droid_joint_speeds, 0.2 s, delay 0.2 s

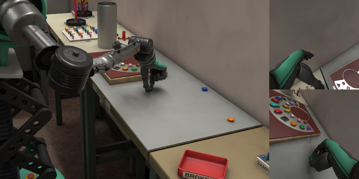R joints 43 66 -47 113 66 -50 2, 499 -215 15, 2 1 -100, 79 61 3, 8, tips 15 30 124, 15 62 125, 6 43 74, -10 40 66, -21 39 59. L joints 104 29 -56 86 60 -103 45, 587 119 371, 0 0 -100, -100 0 0, 96, tips 15 12 123, 21 -106 124, 4 -106 125, -13 -107 122, -28 -104 102. Torso joints 217. Base. Camera -35 -1288 563, 37 83 -42, 92 -39 3

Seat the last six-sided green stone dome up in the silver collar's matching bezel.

[0.04, 0.03, 0.04, 0.06, 0.05, -0.07, 0.02, 1.00, 0.000, 0.000, 0.000, 0.000, 0.000, 0.000, 0.000, 0.001, -0.009, 0.000, 0.000, -0.008, 0.000, 0.000, -0.007, 0.00, 0.00, 0.00, 0.01, 0.00, 0.00, 0.00, 0.00, 0.000, 0.000, 0.000, 0.000, 0.000, 0.000, 0.000, 0.000, 0.000, 0.000, 0.000, 0.000, 0.000, 0.000, 0.000, 0.000, 0.000, 0.000, 0.00]
